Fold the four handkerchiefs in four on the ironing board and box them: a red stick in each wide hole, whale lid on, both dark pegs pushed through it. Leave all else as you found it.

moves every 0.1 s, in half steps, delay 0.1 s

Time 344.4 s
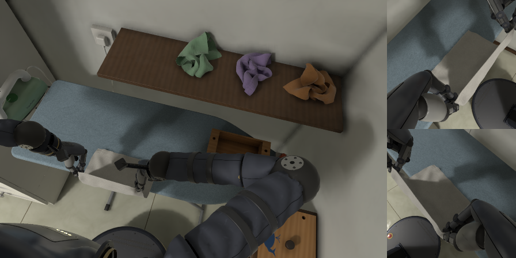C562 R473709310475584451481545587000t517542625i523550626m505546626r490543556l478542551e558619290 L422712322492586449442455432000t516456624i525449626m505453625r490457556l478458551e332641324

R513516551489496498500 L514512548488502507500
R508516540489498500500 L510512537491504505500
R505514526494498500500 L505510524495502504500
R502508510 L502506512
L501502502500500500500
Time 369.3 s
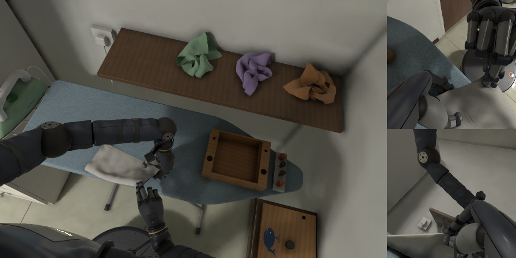C562 R471718311465524590491403522000t513536625i518549625m507550627r490543556l478541551e546679239 L478730329436577499432444548027t515475624i524432625m507433626r490460566l479461559e420659324

L504502499t500497500i500505500m500506500
L504502499t500496500i500505500m500505500
L504500499t500496500i500505500m500506500
L504500499t500496500i500505500m500506500
L504500499t500496500i500505500m500505500
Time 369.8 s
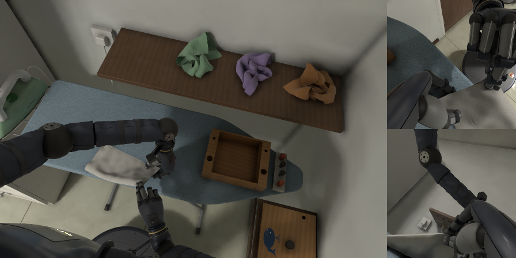C562 R471718311465524590491403522000t513536625i518549625m507550627r490543556l478541551e546679239 L479730329436577499432444548013t515470624i524440626m507442626r490460566l479461559e422659323

L503500497t500496500i500505500m500506500
L505500496t500496500i500506500m500506500
Lt500496500i500506500m500506500
L504502499t500496500i500506499m500506499
L504502499t500495500i500506499
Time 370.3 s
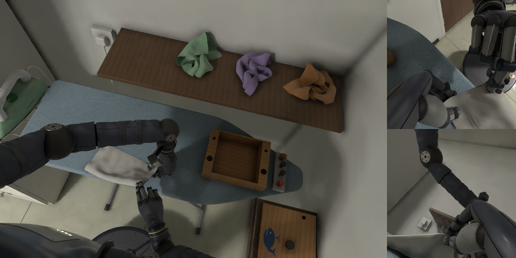C562 R471718311465524590491403522000t513536625i518549625m507550627r490543556l478541551e546679239 L480731328436577499432444548000t515465624i524448626m507451626r490460566l479461559e423659322

L504500499t500495500i500505499
L504500499t500493500
L504500499t500496499i499501500
Lt501486495i497506497m498508496r500500499l500500499
Lt502476491i496511496m498512494r500500497l500500497
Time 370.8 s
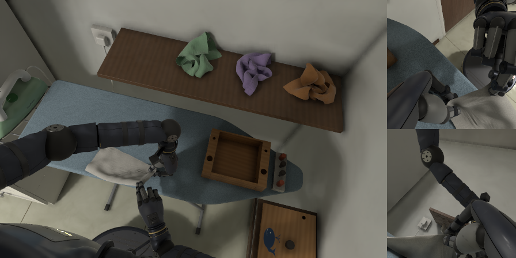C562 R471718311465524590491403522000t513536625i518549625m507550627r490543556l478541551e546679239 L481731328436577499432444548000t515464625i524451625m507451626r490460566l479461559e424659322

Lt503470487i495514494m497515492l501500497
Lr500500497
Lr500500497l501499498
Ll501500498
Lr500500497l500500498
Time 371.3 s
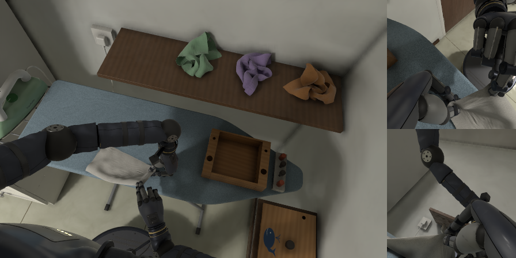C562 R471718311465524590491403522000t513536625i518549625m507550627r490543556l478541551e546679239 L481731328436577499432444548000t515462625i526453625m508452626r490460561l479460555e424659322

Lr500500497l500500498
Ll500500498
Lr500499497l500499498
Ll500499498
Re503498520
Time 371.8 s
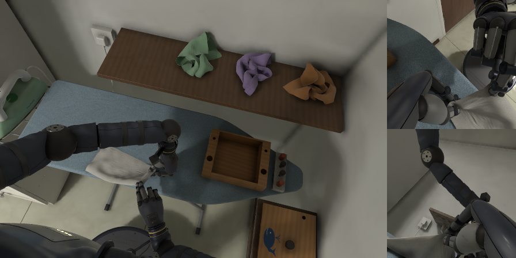C562 R471718311465524590491403522000t513536625i518549625m507550627r490543556l478541551e546679239 L481731328436577499432444548000t515462625i526453625m508452626r490460557l479460552e424659322

Re506494540 Lr500499499l500499499
Re507492548 Ll500499499
Re504490550 Lr499498499
Re502490551
Re498490552
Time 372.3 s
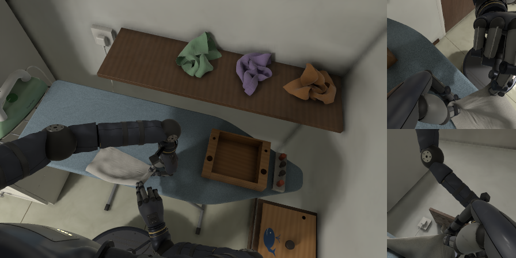C562 R471718311465524590491403522000t513536625i518549625m507550627r490543556l478541551e548677252 L481731328436577499432444548000t515462625i526453625m508452626r490458556l478458551e424659322

Re496492553
Re494492551
Re491492550
R495496498497500497500 L494492502499498496500
R488490496495500491500 L488482502497498493500e466498523
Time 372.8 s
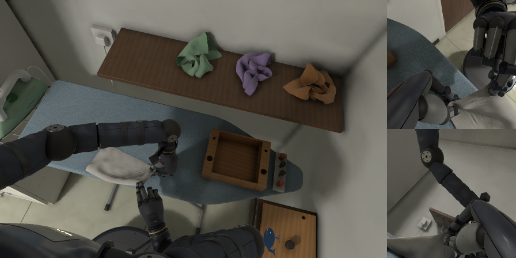C562 R471718311465525590490403523000t513536625i518549625m507550627r490543556l478541551e546674264 L481730328437578499431445548000t515462625i526453625m508452626r490458556l478458551e423659323

R483486496491500486500e517490483 L482474503498498488500
R479484495487500483500 L478470504497496486500
R477486496486502480500 L474468505494494483500e435498533
R477486500485502478500 L475468507493496481500e434496529
R478486504485500478500 L474472512494496483500e439500521
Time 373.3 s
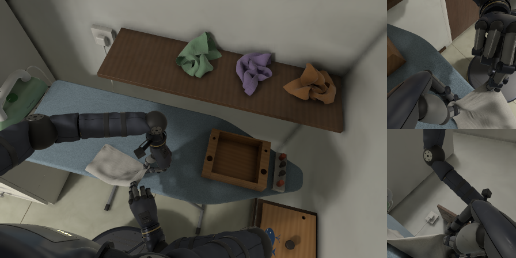C562 R466715310472541587475409534000t513536625i518549625m507550627r490543556l478541551e551671262 L476722328449586494423458547000t515463625i526453625m508452626r490458556l478458551e406659331

R479486506485500478500 L476476511494496485500e445502514
R481488505485502478500 L479478512494496485500
R479490506485502478500 L479480512494496485500
R478490508485500478500 L479482512494496485500
R478490508485500478500 L480482514494496483500
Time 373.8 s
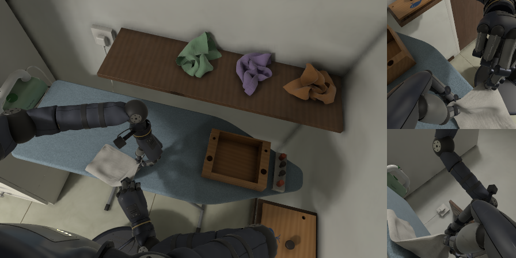C562 R460713312483557580457422546000t513536626i518549625m507550627r490543556l478541551e552669263 L470717331462592488416472546000t515463625i526453625m508452626r490458556l478458551e393660334

R478492508485502478500 L480484514494496485500
R478494510487502477500 L478486515494496485500
R478494510485502478500 L478488515494498485500i493511495
R476494509485502478500 L478492515494498485500
R476498509485502478500e472510534 L478494517494496485500i495513494
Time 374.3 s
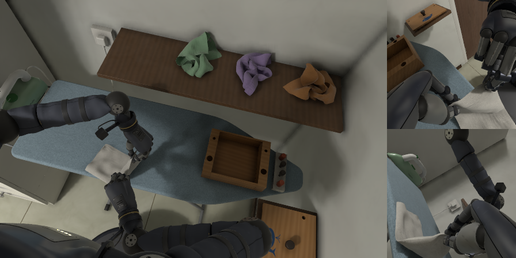C562 R455711315497570572443440556000t513536626i518549625m507550627r490543556l478541551e549670268 L465713334477596482411487544000t515463625i520450625m507453626r490458556l478458551e381662333

R474498510487502477500e467512538 L478498517494496485500i499516493
R474500510487502477500e463514537 L476500515494496483500m497512492
R474500510487504477500 L474502516494496483500
R473500512486504475500 L473502514494496483500i496513494
R473502512486502475500 L473500514494498483500
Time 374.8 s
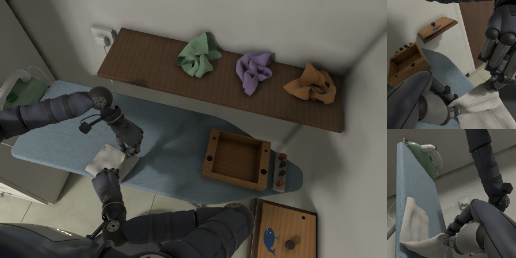C562 R448711317515576563433461563000t514536626i518549625m507550627r490543556l478541551e538674278 L459713338492597476409503541000t516464625i524452625m507454625r490458556l478458551e370665330

R473504512487502477500 L473502514494498485500
R471504513487504477500 L473504514494496485500i498515493
R470504511486504475500e437508538 L473504514492496484500
R470504511486504475500e439504538 L471504515492496484500
R473506512487504477500e439506531 L471504515494496483500i496514494
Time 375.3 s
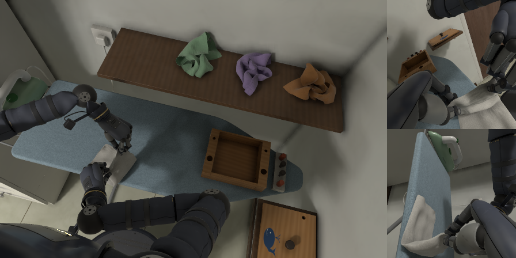C562 R441712321533578553428485568000t514536626i518549625m507549627r490543556l478541551e523676288 L452713341508595470409519537000t517464625i524451625m507454625r490458556l478458551e362667326

R473508512487504477500 L473504514494496483500
R473510512486502475500 L473508514493496481500
R472514510488502474500 L475514514493496481500
R472518510489504476500 L473518514493496481500i500516493
R472520510487504477500 L473522514493496481500
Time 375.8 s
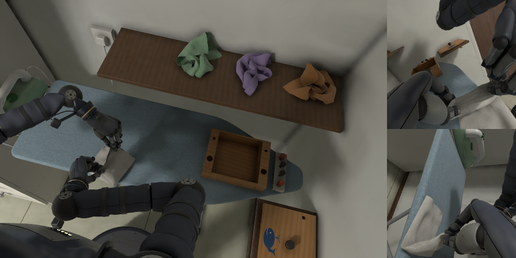C562 R435715324552574544429509570000t514536626i518549625m507549627r490543556l478541551e507677293 L445716344525590465413537532000t516464625i520450626m506455625r490458556l478458551e356671320

R472524510487502477500 L473526512492494479500
R474526512489502476500 L474528512490494480500
R474528512489502476500e440514488 L476530511491496482500
R476528511489502476500e440522476 L478530510493496481500
R479528508490502478500e444518476 L478530510496496482500
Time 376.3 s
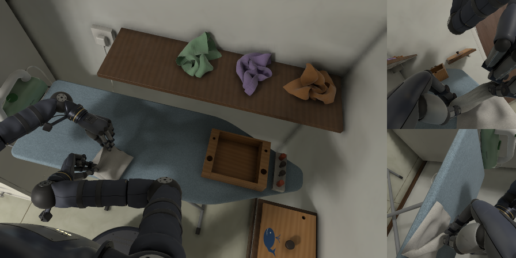C562 R428722327568565535434532568000t514536625i518549625m507549627r490543556l478541551e491680292 L439723347542581460420554524000t517464625i522450626m506455625r490458556l478458551e357676315

R481524507493502481500e452502492 L482526509496498484500
R487520505495502487500e464494501 L487522505496498489500
R491516503497502491500i501485494e475494501 L491516505497498493500
R496510501498500494500 L497510503
hold
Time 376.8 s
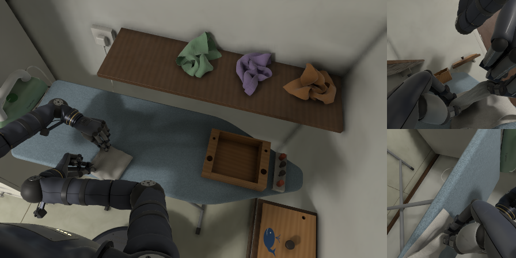C562 R425727328575558532439543566000t514537625i524547625m507549627r490543556l478541551e483679292 L436728349551575458425563521000t517464625i522450626m506455624r490458556l478458551e360677314

L502498499500500500500
Ri494489495 L502498499
R499500498i494490495
hold
hold
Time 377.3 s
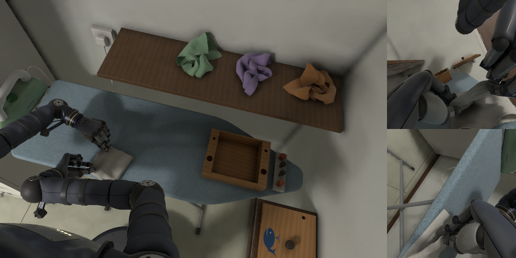C562 R425726328575558532438543566000t514537625i525545624m507549627r490543556l478541551e483679292 L436728349551575458425563521000t517464625i522450626m506455624r490458556l478458551e360677314

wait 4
Re498506501 Le493502505
hold
Re499510503 Le493506503
L501498502
Re499512503 Le494512500
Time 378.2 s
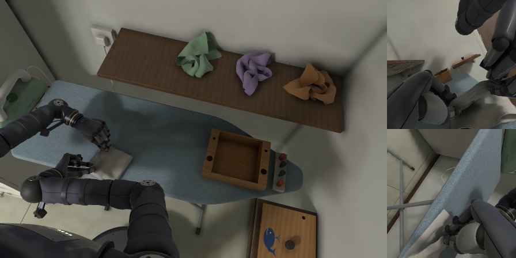C562 R425727328575558532438543566000t514537625i525545624m507549627r490543556l478541551e483681292 L436728348551575458425563521000t517464625i522450626m506455624r490458556l478458551e358679315

Re499514503 Le491514499
Re499514503 Le489514500
Re500512504 Le492512501
Re498514505 Le492512501
Re498514505 Le490514502
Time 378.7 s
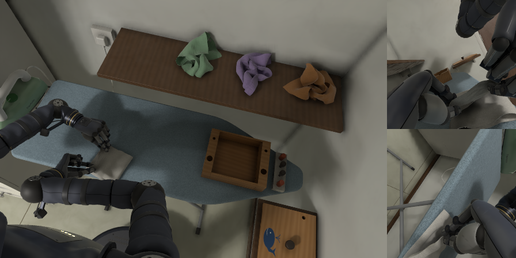C562 R425727328575558532438543566000t514537625i525544624m507549627r490543556l478541551e483685293 L436728349551575458425563521000t517464625i522450626m506455624r490458556l478458551e356682315

Re498516505 Le490514502
Re497516503 Le490516502
Re498516505 Le492516501
Re498516505 Le492516501
Re498518505 Le490516502
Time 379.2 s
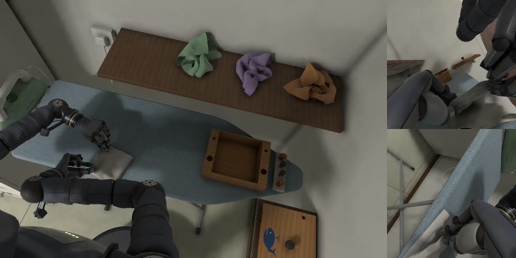C562 R425727328575558532438543566000t514537625i525544624m507549627r490543556l478541551e483689295 L436728349551575458425563521000t517464625i522450626m506455624r490458556l478458551e353687315

Re496518506 Le490516502
Re496518506 Le490516502
Re496516506 Le492516501
Re496516506 Le493516503
Re495516504 Le493516503
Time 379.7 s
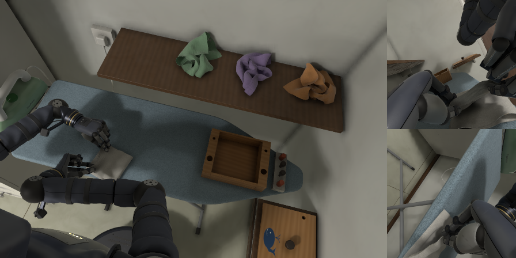C562 R425727328575558532438543566000t514537625i525545624m507549627r490543556l478541551e483693297 L436728349551575458425563521000t517464625i522450626m506455624r490458556l478458551e351691315

Re495516504 Le493514503
Re495514504 Le493514503
Re496514506 Le494514502
Re495514504 Le494514502
Re496498518 Le494512502
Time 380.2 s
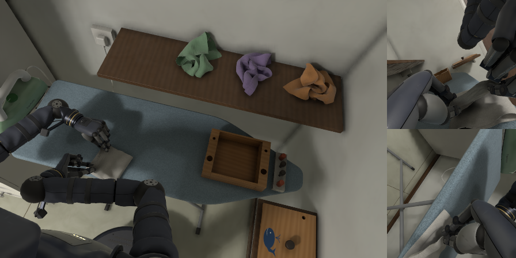C562 R425727328575558532438543566000t514537625i525545624m507549627r490543556l478541551e482698298 L436728349551575458425563521000t517464625i522450626m506455624r490458556l478458551e349695315

Re500468545 Le494512502
Re500460547
Re499472532 Le497510503
Re497482520
Re497488516
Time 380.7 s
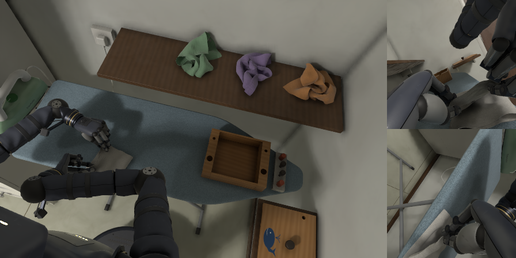C562 R425727328575558532439543566000t514537625i525545624m507549627r490543556l478541551e482690307 L436728349551575458425563521000t517464625i522450626m506455624r490458556l478458551e347698316

hold
Re497492510
hold
hold
R499500498
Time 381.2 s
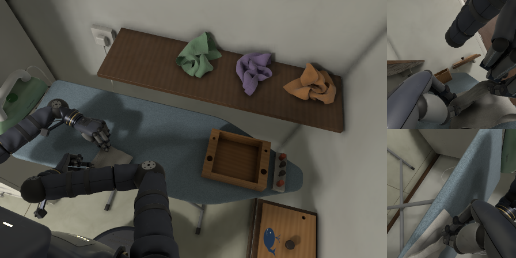C562 R425726328575558532439543566000t514537625i525545624m507549627r490543556l478541551e482689310 L436728349551575458425563521000t517464625i522450626m506455624r490458556l478458551e347699316

hold
R499502498500502500500
hold
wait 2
R498500501498502501500 L500502500500500500500
R496500501494502502500 L498502501499500498500
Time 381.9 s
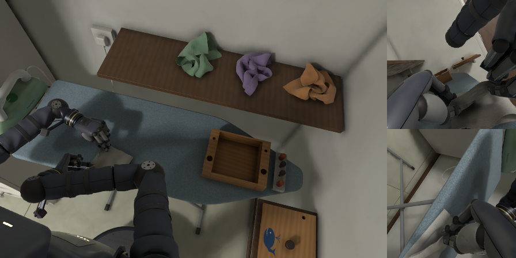C562 R425727328575558531439544566000t514537625i525545624m507549627r490543556l478541551e482689309 L436728349551575458425563521000t517464625i522450626m506455624r490458556l478458551e347699316

R494502502492502501500 L497504503499500496500
R495502504489504500500 L495506504500500494500
R493502503487504500500 L494506502499500492500
R493504503486504503500 L494504502497500493500
R493504503486506503500 L495504504498500494500
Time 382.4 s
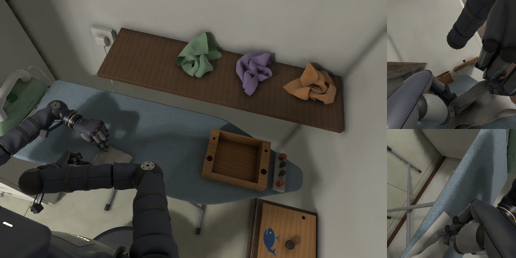C562 R424727329575561523440550563000t514537625i525545624m507549627r490543556l478541551e481689309 L434729349556571457429568520000t517464625i522450626m506455624r490458556l478458551e348701315

R493504505487506500500 L495506504500500494500
R493504505487504500500 L495506504500500494500
R491504503486504503500 L495504504498500494500
R493504503488504502500e493496503 L495504504498500494500
R494502502492504501500e495488508 L497504503
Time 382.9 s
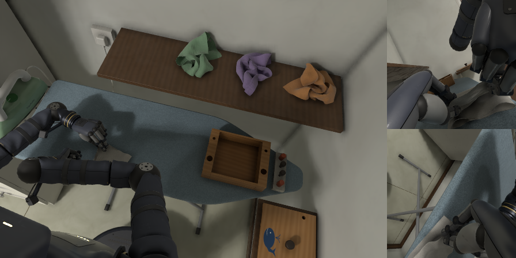C562 R422729330575564513442557558000t513537625i525544624m507549627r490543556l478541551e479689309 L433730350560567456433572519000t517464625i522450626m506455624r490458556l478458551e349702314

L499502503499500498500
hold
hold
R500500500500500500500
R500500500
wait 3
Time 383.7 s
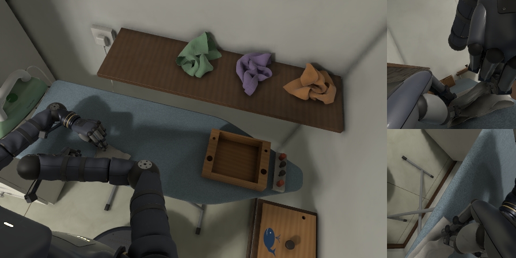C562 R422729330576564512442558558000t513537625i525544624m507549627r490543556l478541551e478688310 L432731350561566456434573518000t517464625i522450626m506455624r490458556l478458551e349703314

Rt505528488i495493496m498487491r500500501 L502498499t501472488i498514494m498509495l500500501
R499500498498502501500t503516493i498501499m499497495r500500503l501499503 L502496499t500484494i500504498m499499498r500501504
Rt502500498i500512501m500509498r500499506 Lt498499498i500491500m500487500r500502508l501502505
Rt502492500i501516502m500512499r500498506l501498507 L500496500t497506499i498486501m501483501r500501506l501502507
Rt502490501i500515501m500512500 L500496500t496509499i500485500m500483501
Rt501492501i500509500m500508500 L502496499i499492500m500491501r500500502l500501504
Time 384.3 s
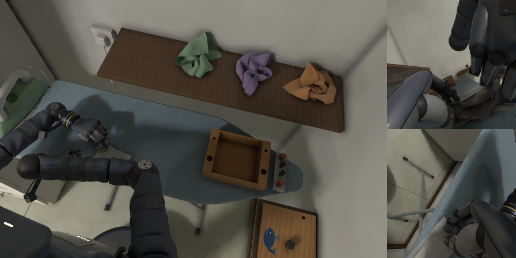C562 R421729330576565511442558558014t515533624i524561626m506561625r490541562l479539557e478688310 L432730350561566456434573519013t516467624i525439626m507439625r490459563l479460557e349703314

Rt500497500i500502499m500502500r500500502l500500502 Lt499503500m499498500r500500502l500500502
Rr500500502 Li499501500
Ri500499500 Lr500500502
Rr500499501
Rr500499501 Lr500501501
hold
R500498500r500500501 L498500501
R494498502501498504500 L493500503
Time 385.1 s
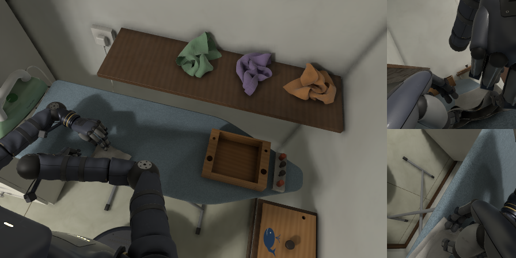C562 R421729330576565511442558558018t515530624i524563625m506563625r490540565l479539559e478688310 L433729350560566456434573519018t515470624i524437626m506437625r490460566l478461559e349702314

R486498503501498508500 L486498507
R481496505500496513500e501494504 L479498512
R477494507499494515500e505488509 L475498514
R480492503498494518500e513484512 L473496512
R484490497501496519500e518492508 L473492512500498500500
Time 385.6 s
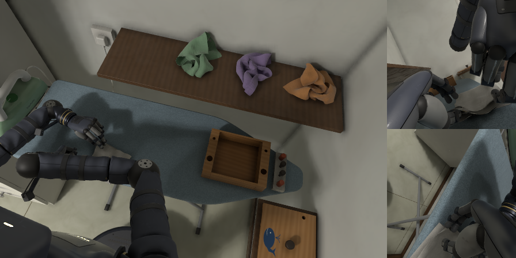C562 R416728331568572513435552555018t515530624i524563625m506563625r490541566l479539559e479686311 L428729353561566456434573519018t515470624i524437626m506437625r490460566l478461559e347701315

R489484493504498522500 L474488512501494504500
R491480488507498525500 L478484510503490509500
R493474488509500524500e530496506 L479480508506488511500
R493472486509500524500e530482512 L481476507506488511500
R495474487507502525500e531490508 L482474504504488511500
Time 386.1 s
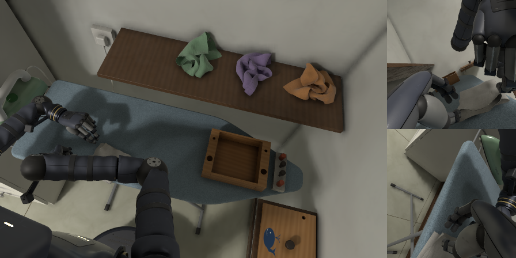C562 R413723329551584519425533557018t515530624i524563625m506563625r490541566l479539559e487685313 L421725356559571463428568515018t515470624i524437626m506437625r490460566l478461559e339697312

R498478488507502523500 L484474504502486512500
R500482487508504522500 L484474504501484515500
R503486486509506524500 L485472501499484515500
R508486482509506524500 L486472497498484518500
R514488480508506522500 L486472497496482518500
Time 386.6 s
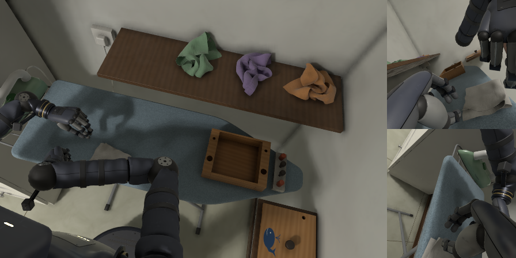C562 R412718326531592525421510561018t515530624i524563625m506563625r490541566l479539559e495688311 L416718357554579472418557505018t515470624i524437626m506437625r490460566l478461559e329690309

R518490478508506522500 L485470495496482517500
R521490475510506522500 L485470493497482516500
R526492473510506522500 L485468493498482518500
R529494474508506522500e548532469 L486466490497482516500e466452489
R527496475508504521500e543532467 L489470489497484514500
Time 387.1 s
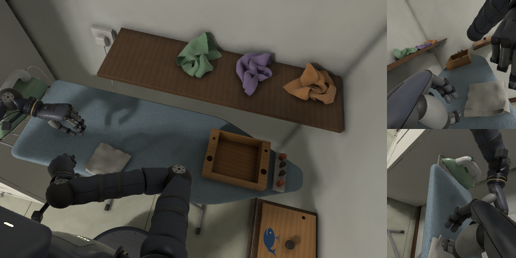C562 R417715320512594532425488565018t515530624i524563625m506563625r490541566l479539559e507694305 L412710356544587478410543489018t515470624i524437626m506437625r490460566l478461559e319679305

R524498478506504517500 L492476490499488513500
R518500485505504513500 L493480494497490510500
R513500489503502509500 L494486496498492507500
hold
R503500497 L499498498
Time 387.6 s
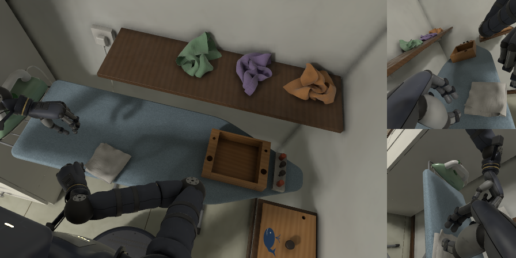C562 R422715315501593536430475567018t515530624i524563625m506563625r490541566l479539559e514698300 L409705354537591481408534479018t515470624i524437626m506437625r490460566l478461559e315673303

hold
R500500500 L500500500
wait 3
R500502500e503496497 Le500496500
Re504490494 L500502500e502490499
Re505486492 Le502486499
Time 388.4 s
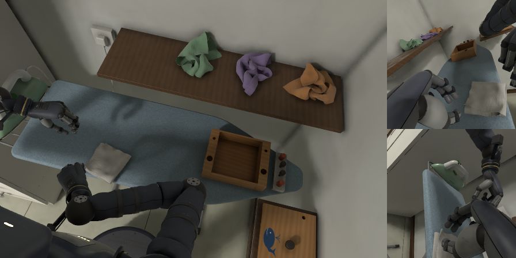C562 R422715315501593536430475567018t515530624i524563625m506563625r490541566l479539559e514697300 L409705354538591480408534479018t515470624i524437626m506437625r490460566l478461559e315672303

Re507484491 Le504484499
Re508480488 Le504482499
Re510476486 Le506480498
Re511474485 Le506478498
R500502500e510472486 Le506476498
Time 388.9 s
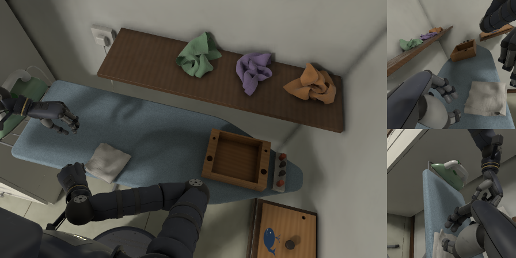C562 R422715315501593536430475567018t515530624i524563625m506563625r490541566l479539559e517692296 L409705354538591480408534479018t515470624i524437626m506437625r490460566l478461559e316667303

Re510472486 Le506476498
Re509472484 Le507476497
Re507470485 Le507476497
Re507468485 Le507476497
Re505468485 L500500500e508476499
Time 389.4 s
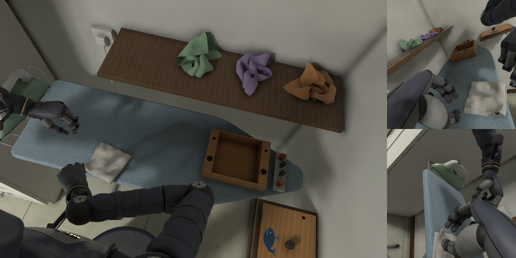C562 R422715315501593536430475567018t515530624i524563625m506563625r490541566l479539559e519683292 L409705354538591480408534479018t515470624i524437626m506437625r490460566l478461559e318660302

Re504472488 Le508478499
Re503476490 Le506482500
R502498499e503480490 L500498500e506486500
Re502484493 Le504488499
hold
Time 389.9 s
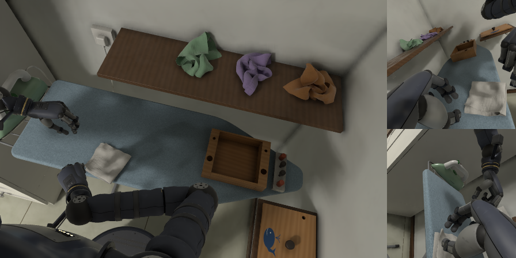C562 R422715315501593536430475567018t515530624i524563625m506563625r490541566l479539559e520677290 L409705354538591480408534479018t515470624i524437626m506437625r490460566l478461559e320655301

R500498500e499494498 Le502496499
hold
hold
hold
hold
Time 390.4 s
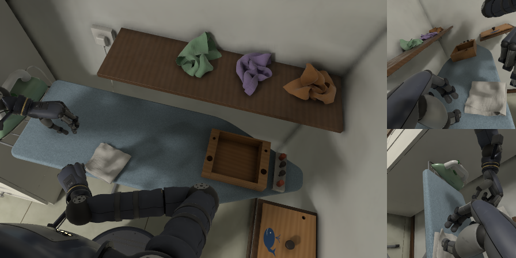C562 R422715315501593536430475567018t515530624i524563625m506563625r490541566l479539559e520676289 L409705354538591480408534479018t515470624i524437626m506437625r490460566l478461559e320655301

R507500495504504505500t500493500i500508500m500508500 L511504494499498503500t500496500i500506499m500504500
R514502491508508510500 L521510488496494506500
R522506485509512514500 L532516482495492508500t500496500i500504500m500504500
R528508483510514515500 L537520480495490510500t500499500i500499500m500501500
R528510483513516519500t500499500 L538524477493488511500t501491498i499503499m500504499r500500498l501500499
